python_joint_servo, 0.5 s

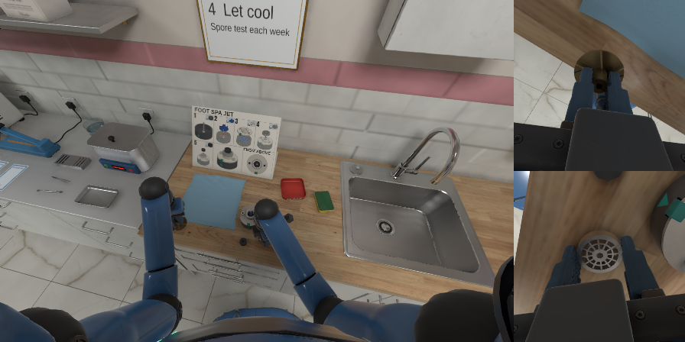R joints -27 3 98 0 -102 -84, 414 -43 28, 0 0 -100, 93 36 0, 47. L joints 10 6 109 0 -113 0, 461 284 106, 4 1 -100, 18 -98 0, 17. Torso joints 830. Base. Camera 106 -3 840, 62 -2 -78, -4 -100 0
right.servo_j([-0.477, 0.055, 1.718, 0.002, -1.773, -1.461])
right.gripper.move(0.047)
left.servo_j([0.178, 0.108, 1.905, -0.001, -1.975, 0.002])
left.gripper.move(0.017)
torso.move(0.830)
base.move(0.000, 0.000, 0.000)

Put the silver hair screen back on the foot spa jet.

right.servo_j([-0.481, 0.208, 1.785, -0.001, -1.972, -1.546])
right.gripper.move(0.037)
left.servo_j([0.178, 0.110, 1.901, -0.001, -1.974, 0.002])
left.gripper.move(0.000)
